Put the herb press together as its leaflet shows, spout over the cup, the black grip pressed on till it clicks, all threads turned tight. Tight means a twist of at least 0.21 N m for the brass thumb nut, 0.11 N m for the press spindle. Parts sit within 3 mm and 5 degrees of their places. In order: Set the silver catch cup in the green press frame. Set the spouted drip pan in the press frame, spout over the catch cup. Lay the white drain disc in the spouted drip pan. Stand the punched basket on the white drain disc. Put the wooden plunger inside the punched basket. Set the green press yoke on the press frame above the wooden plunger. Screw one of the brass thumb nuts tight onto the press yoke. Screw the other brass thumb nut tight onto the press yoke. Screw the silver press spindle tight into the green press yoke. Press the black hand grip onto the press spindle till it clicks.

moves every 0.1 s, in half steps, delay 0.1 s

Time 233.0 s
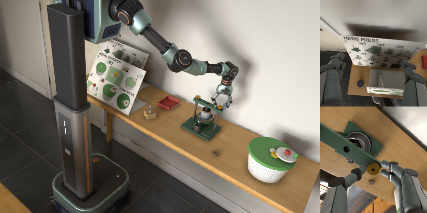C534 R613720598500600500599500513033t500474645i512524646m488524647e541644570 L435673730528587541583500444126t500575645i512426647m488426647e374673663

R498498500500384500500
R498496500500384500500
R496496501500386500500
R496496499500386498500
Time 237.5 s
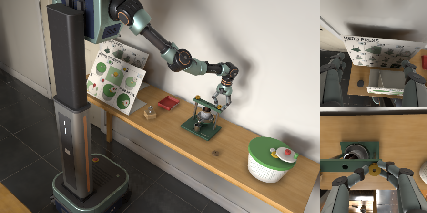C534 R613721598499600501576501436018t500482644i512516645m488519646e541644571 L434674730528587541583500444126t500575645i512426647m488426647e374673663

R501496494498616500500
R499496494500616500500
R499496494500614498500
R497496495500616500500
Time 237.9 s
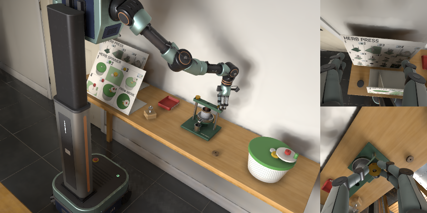C534 R614721598499600501504501400018t500482644i512516645m488519646e541643571 L435674730528587541583500444126t500575645i512426647m488426647e374673663

R497496495500614500500
R495496495500608500500
R495496497500568500500
hold
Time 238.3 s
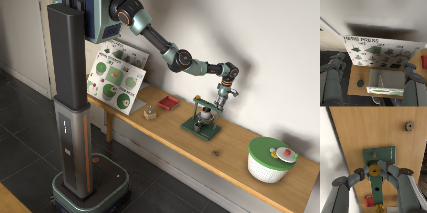C534 R614721598500600501436501423018t500482644i512516645m488519646e541644570 L435673730528587541583500444126t500575645i512426647m488426647e374673663

hold
R496496499500500500500t500530484i500479491m500472488
Rt500533481i500477489m500469486
Rt500526487i500482492m500476490
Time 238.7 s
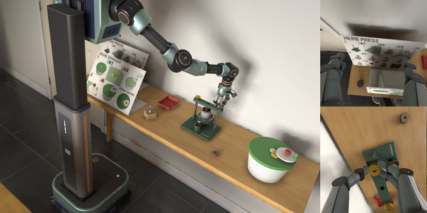C534 R614721598500600501421501438018t500482644i512516645m488519646e541644570 L435673730528587541583500444126t500575645i512426647m488426647e374673663

R496496499500496500500t500509497i500494498m500491498
R496496499500492500500t500499500i500501500m500501500
R496496499500490498500t500498500i500502500m500502500
R496496499500484498500t500498500i500503500m500503500
R496496499500448500500t500498500i500503500m500503500
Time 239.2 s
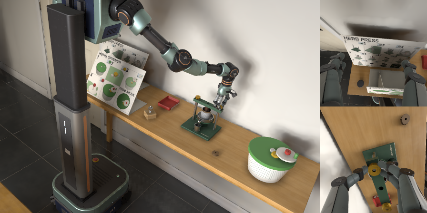C534 R614721598500600501424501435023t500479645i512518646m488521647e541644570 L435673730528587541583500444126t500575645i512426647m488426647e374673663

R496496501500408500500i500503500
R496498501500388500500t500499499
R498496500500386500500
R498496498500384500500
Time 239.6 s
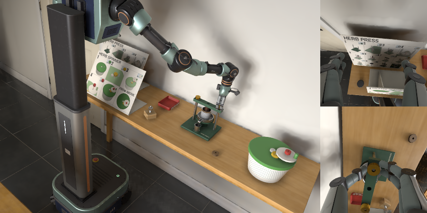C534 R614721598500600501470501404028t500477645i512521646m488524647e541644571 L435673730528587541583500444126t500575645i512426647m488426647e374673663

R498496498500384498500
R496498499500386498500
R496498499500386500500t500501500
R498496498500384500500
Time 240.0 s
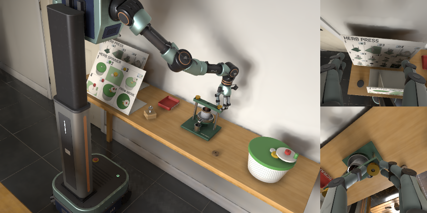C534 R614721598500600500551500414030t500476644i512521646m488524647e541644571 L435673730528587541583500444126t500575645i512426647m488426647e374673663

R498496498500384500500
R498496498500384500500t500502500
R498498498500384500500
R498498498500384500500
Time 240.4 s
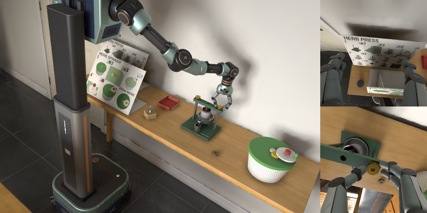C534 R613721598499600500598501480030t500476645i512521646m488524647e541643571 L435673730528587541583500444126t500575645i512426647m488426647e374673663

R498498498500386500500
R498496500502384500500
R498496500502380500500
R498496498500380498500
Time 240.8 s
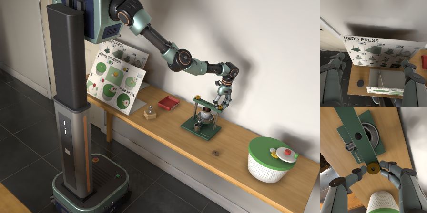C534 R613721598499600500579501561029t500477645i512521646m488524647e541644571 L435673730528587541583500444126t500575645i512426647m488426647e374673663

R498498500500382498500
R496498501500386500500
R496496501500384500500
R496496499500384500500t500499500
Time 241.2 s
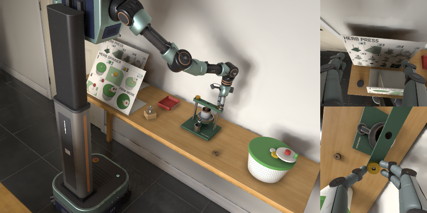C534 R614721598500600500517500599028t500477645i512521646m488524647e541644571 L435673730528587541583500444126t500575645i512426647m488426647e374673663

R498496498500386500500
R498498498500384500500
R498496500500382500500
R496496501500384498500t500501500
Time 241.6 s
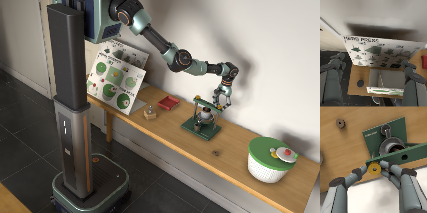C534 R614721597500600500438500578029t500477645i512522646m488524647e541644571 L435673730528587541583500444126t500575645i512426647m488426647e374673663

R496496501500386498500
R496498499500388500500
R498498498500422500500t500499500i500501500
R498498498500466500500i500502501
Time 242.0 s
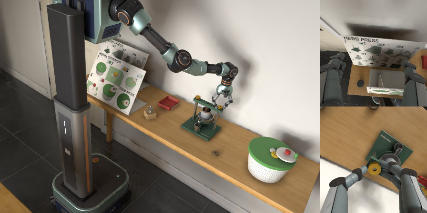C534 R614721598501600500400501506028t500477645i512522646m488524647e541644570 L435673730528587541583500444126t500575645i512426647m488426647e374673663

Rt500498501
R496496501t500498501m500501500
Ri500501500
Rt500502500i500498500m500497500
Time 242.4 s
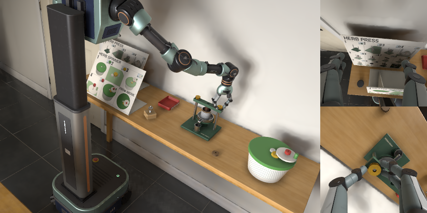C534 R614721598500600500402500481031t500475645i512523647m488524647e541644570 L435673730528587541583500444126t500575645i512426647m488426647e374673663

R496498499500502500500t500505500i500495500m500494500
R496498499500506500500
R496496501500510500500t500505500i500495500m500494500
R496496501500510500500t500501500i500495500m500499499
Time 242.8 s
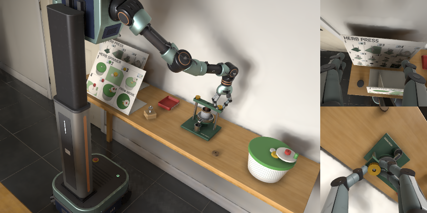C534 R613721598500600500401500483025t500478646i512520647m488521647e541644570 L435673730528587541583500444126t500575645i512426647m488426647e374673663

R496496501500510500500t500504498i500497499m500496498
R496496501500512500500t500519492i500487495m500485494
R498496500500544500500t500528486i500480491m500478491
R498496500500584500500t500527487
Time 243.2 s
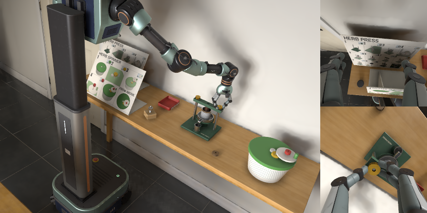C534 R613721598500600500400500495021t500480645i512518646m488518646e541644570 L435673730528587541583500444126t500575645i512426647m488426647e374673663

R496496501500608500500m500480492
R496494501500612498500t500525488
R496494503500614498500t500528486i500478491m500477491
R498496502500616500500t500531483i500476489m500475489
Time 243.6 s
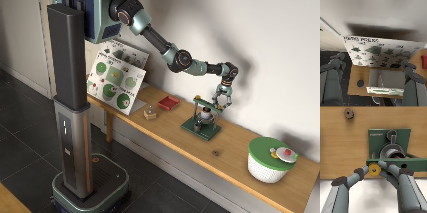C534 R613721597500600500424500565019t500481645i512517646m488518646e541644570 L435673730528587541583500444126t500575645i512426647m488426647e374673663

R498494502502616500500t500534480i500473487m500472487
R498494502500616498500
R500494502500616498500
R500494502500616500500
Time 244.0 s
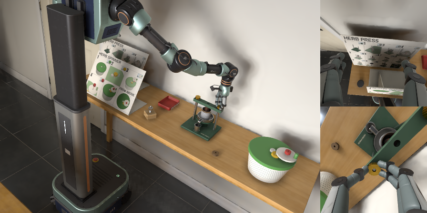C534 R613721598500600499498501600019t500481644i512517646m488517646e540644570 L435673730528587541583500444126t500575645i512426647m488426647e374673663

R500494502500616500500
R500494502500616498500
R502494502500614498500
R502494500500614500500
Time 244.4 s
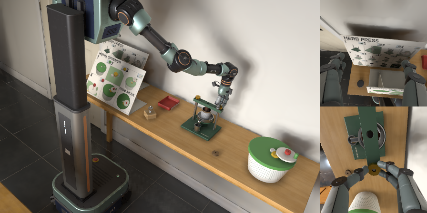C534 R613721598500600500573501569019t500481645i512516646m488517646e540644571 L435673730528587541583500444126t500575645i512426647m488426647e374673663

R502494500500594500500
R502494500500568498500
R502494498500554498500
R502494498500548500500
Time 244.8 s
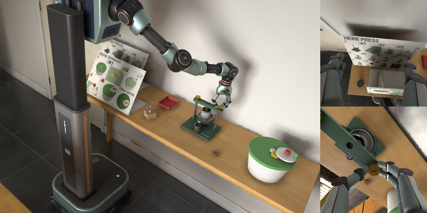C534 R613721598499600500598501518019t500481645i512516646m488517646e541644571 L435673730528587541583500444126t500575645i512426647m488426647e374673663

R502494498500548500500
R502494498500548498500
R502494498500548498500
R502494498500546500500
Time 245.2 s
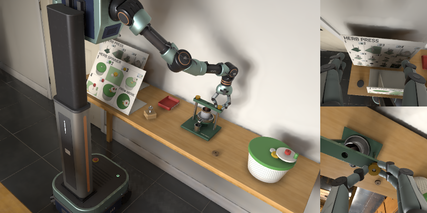C534 R613721598500600500598500479019t500481645i512516646m488517646e541644571 L435673730528587541583500444126t500575645i512426647m488426647e374673663

R500494498500548500500
R500494498500548500500
R499494496500548500500
R499494496500546500500
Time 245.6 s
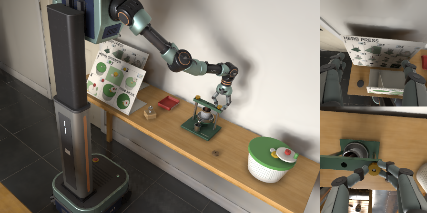C534 R613721598499600500585501447019t500481645i512516646m488517646e541644571 L435673730528587541583500444126t500575645i512426647m488426647e374673663

R499494496500538498500
R499494496500526500500
R499494496500518500500
R500494498500516500500
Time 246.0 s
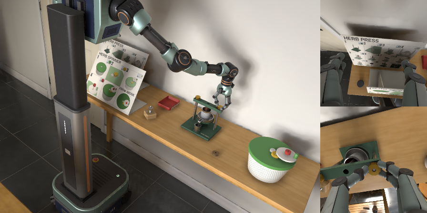C534 R613721598499600500570501428019t500481645i512516646m488517646e541644571 L435673730528587541583500444126t500575645i512426647m488426647e374673663

R500494498500516500500
R499494496500516500500
R496496499500498500500
hold
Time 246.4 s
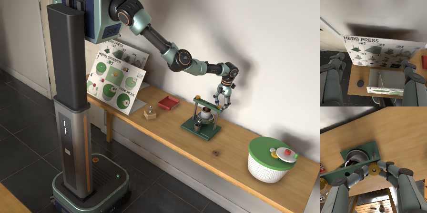C534 R613721598499600500562501422018t500481644i512516646m488517646e541644571 L435673730528587541583500444126t500575645i512426647m488426647e374673663

hold
R498496498
hold
R498496498500502500500
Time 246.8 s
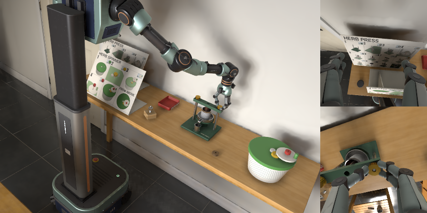C534 R613721598499600500565501424018t500481644i512516646m488517646e541644571 L435673730528587541583500444126t500575645i512426647m488426647e374673663

R498496498500512500500
R498496498500522500500
R498496498500528500500
R496496499500530500500
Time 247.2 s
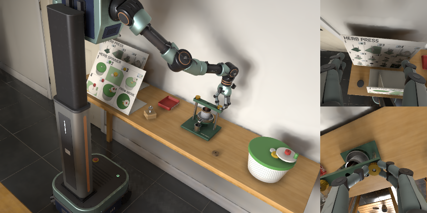C534 R613721598499600500559501419018t500481644i512516646m488518646e541644572 L435673730528587541583500444126t500575645i512426647m488426647e374673663

R496496499500526500500
R496496499500518500500
R496496499500512500500
R496496499502512500500
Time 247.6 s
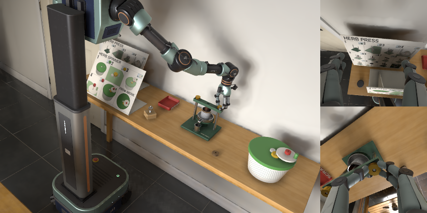C534 R613721598499600500545500411018t500481644i512516646m488518646e541644571 L435673730528587541583500444126t500575645i512426647m488426647e374673663

R496496499500498500500
hold
hold
hold
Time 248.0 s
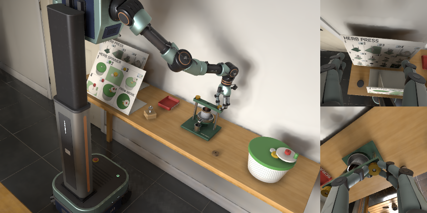C534 R613721598499600500545500411019t500481644i512516646m488518646e541644571 L435673730528587541583500444126t500575645i512426647m488426647e374673663

hold
Rt500520491i500485494m500484494
Rt500502500i500498500m500498500
Rt500499500i500501500m500501500
Rt500498500i500502500m500502500
Rt500497499i500503499m500503499
Rt500495500i500506500m500506500
Rt500494500i500508500
Rt500496501
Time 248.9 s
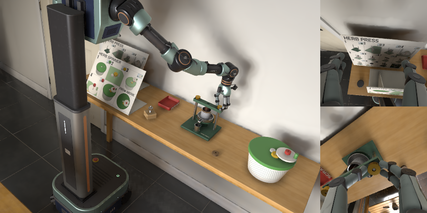C534 R613721598499600500545500411029t500476645i512522646m488523646e541644571 L435673730528587541583500444126t500575645i512426647m488426647e374673663

R498496500i500503500
hold
hold
hold
R496490499
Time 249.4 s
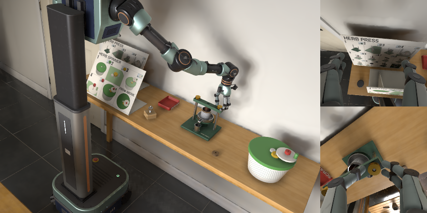C534 R613721598499600500545500410036t500473646i512526646m488525647e541644572 L435673730528587541583500444126t500575645i512426647m488426647e374673663

R496476499
R498466498
R496462501
R496468501
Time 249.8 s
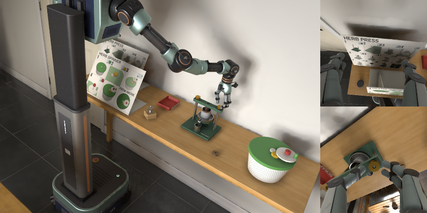C534 R613717598499600500545500410036t500473646i512526646m488525647e541643569 L435673730528587541583500444126t500575645i512426647m488426647e374673663

hold
hold
hold
R498496498
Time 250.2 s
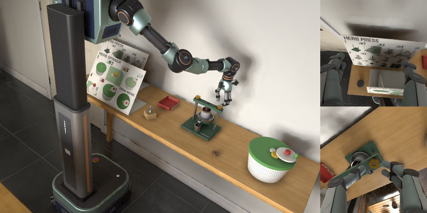C534 R613714598499600500545500410036t500473646i512526646m488525647e541642567 L435673730528587541583500444126t500575645i512426647m488426647e374673663

R488498500501490494500t500492500i500508500m500508500
R470500504501470485500m500509500
R451502508500452478500
R435502511498440470500
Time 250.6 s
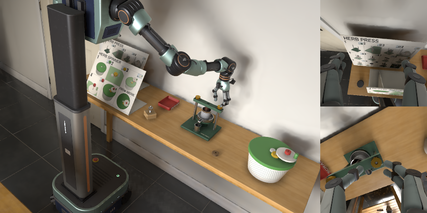C534 R611714599504600500553498415046t500468646i512531646m488530647e539643562 L435674730528587541583500444126t500575645i512426647m488426647e374673663

R425504515495432466500
R420504518491428467500t500499500
R416506521487422466500
R414508521483420465500
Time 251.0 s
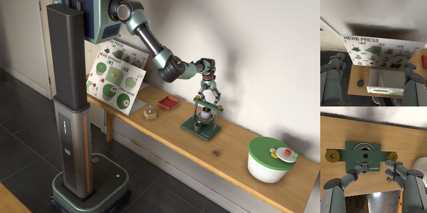C534 R595715602529596504586476456052t500465645i512534646m488534647e530641542 L434673730528587541583500444126t500575645i512426647m488426647e374673663

R414508519479422467500
R414506519477422476500
R414506519472422483500
R412508520467420488500
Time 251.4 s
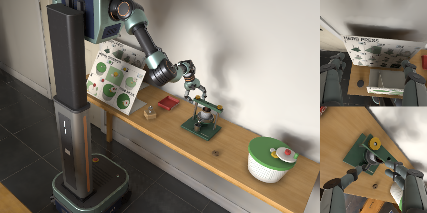C534 R577717607544589511588454515052t500465645i512534646m488534647e520642532 L434673730528587541583500444126t500575645i512426647m488426647e374673663

R414508519467420488500
R414506521467418488500
R414506519467418488500
R412508520469418488500
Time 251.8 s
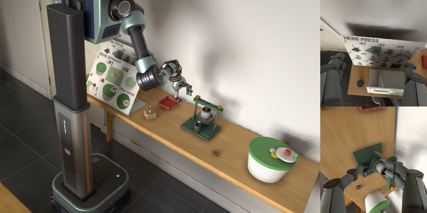C534 R562719611544588516563457565052t500465645i512534646m488534647e507649530 L435673730528587541583500444126t500575645i512426647m488426647e374673663

R414508519471420487500
R414506519471418485500
R414506519471418487500
R416508519471418496500
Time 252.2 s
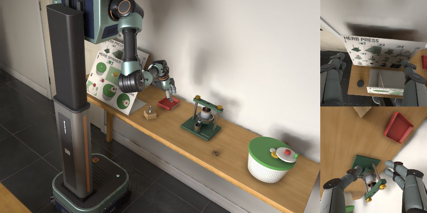C534 R541721616541588522503474597052t500465645i512534646m488534647e487656531 L434673730528587541583500444126t500575645i512426647m488426647e374673663

R418508520466418505500
R425512521465418511500
R431518520466420515500
R436530517467420517500
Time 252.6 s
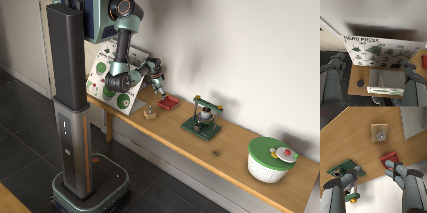C534 R524724620524595520447495585052t500465645i512534646m488534647e471662538 L434673730528587541583500444126t500575645i512426647m488426647e374673663

R446542517467420517500
R467550511469428516500
R487552505474440515500
R498548500484458511500
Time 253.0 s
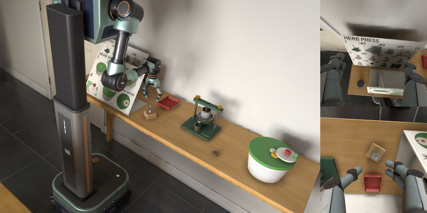C534 R514733623505600505411502546052t500465645i512534646m488534647e465668553 L434674730528587541583500444126t500575645i512426647m488426647e374673663

R502538498491478508500
R500524498
hold
hold
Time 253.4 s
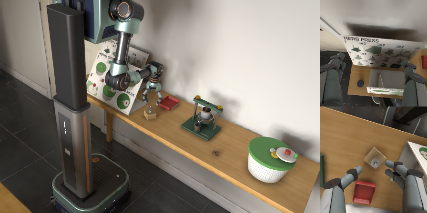C534 R514740622499600500405500532052t500465645i512534646m488534647e468671559 L435674730528587541583500444126t500575645i512426647m488426647e374673663

hold
hold
hold
R502500498
R504500497
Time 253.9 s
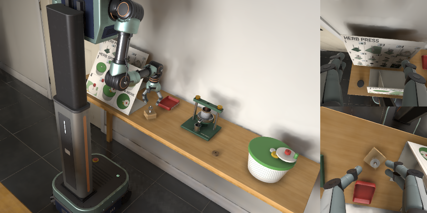C534 R514740623500600500405500532052t500465645i512534646m488534647e468671559 L434674730528587541583500444126t500575645i512426647m488426647e374673663

R502500498
hold
hold
R495524503t500505500i500496500m500495500
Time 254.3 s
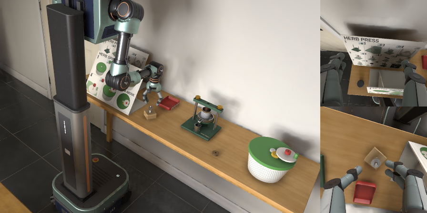C534 R515741622500600500405500532052t500465645i512534646m488534647e469671559 L434674730528587541583500444126t500575645i512426647m488426647e374673663

R489548508
R491554508t500505500i500495500m500495500
R496546503502498498500t500505500i500496500m500495500
R500526498t500505500i500496500m500495500
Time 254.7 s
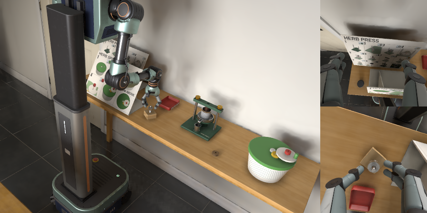C534 R513750624500600500405500532044t500469646i512530646m488530647e467671562 L434674730528587541583500444126t500575645i512426647m488426647e374673663

R499508496500500500500t500505500i500496500m500495500
Rt500505500i500496500m500495500
Rt500505500i500496500m500495500
Rt500505500i500496500m500495500
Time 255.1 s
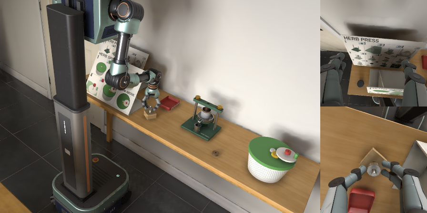C534 R513752624500600500405500532033t500475645i512526646m488524647e468672563 L434673730528587541583500444126t500575645i512426647m488426647e374673663

Rt500505500i500496500m500495500
Rt500505500i500496500m500495500
Rt500501500i500496500m500498500
Rt500499500i500496501m500500499
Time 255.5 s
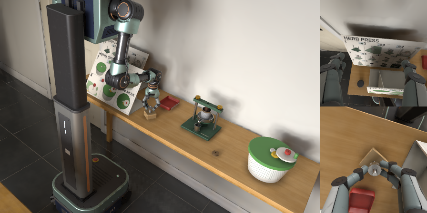C534 R513752624500600500405500532024t500480646i512521646m488520647e468672563 L434674730528587541583500444126t500575645i512426647m488426647e374673663

Ri500496500
Rt500503499i500501500m500498499
Rt500508498i500499499m500495499
Rt500511497i500496499m500493499
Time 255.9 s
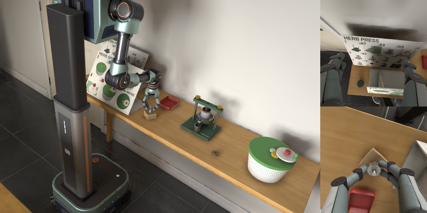C534 R513752624500600500405500532025t500478646i512519647m488520646e468672563 L434674730528587541583500444126t500575645i512426647m488426647e374673663

Rt500509497i500495498
Ri500494498m500492498
hold
hold
